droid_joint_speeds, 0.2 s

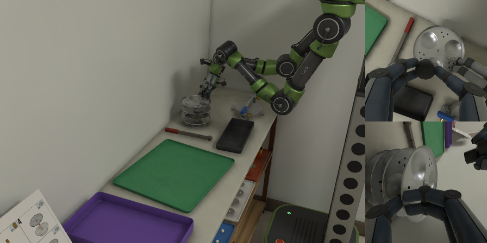R joints -12 29 70 23 -88 -66, 664 61 140, 18 89 -42, 8 42 91, 0, tips 0 -29 147, 12 -22 117, -12 -22 117. L joints -8 16 111 25 -89 119, 619 119 219, 35 13 -93, 35 -94 0, 25, tips 0 21 145, 12 -21 147, -12 -20 146. Torso joints 708. Base. Camera -5 1887 964, 35 -82 -45, -92 -40 2

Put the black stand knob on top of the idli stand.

[-0.03, 0.02, -0.02, -0.12, -0.03, 0.03, 1.00, 0.000, 0.000, 0.000, 0.000, 0.000, 0.000, 0.000, 0.000, 0.000, 0.00, 0.00, 0.00, 0.00, 0.00, 0.00, 0.92, 0.000, 0.000, 0.000, 0.000, 0.000, 0.000, 0.000, 0.000, 0.000, 0.000, 0.000, 0.000, 0.00]
